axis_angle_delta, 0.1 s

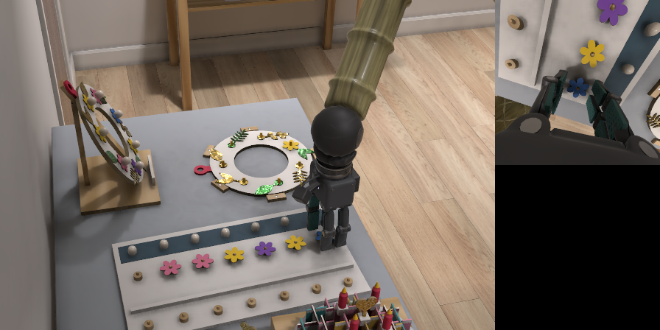R 563 -145 36, 0 -1 -100, 44 -90 0, 47. Camera 617 842 961, 8 -78 -62, -99 -11 1

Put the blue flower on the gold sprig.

position: 0.0 0.0 -0.4; rotation: -0.11 -0.35 -0.93 0.1
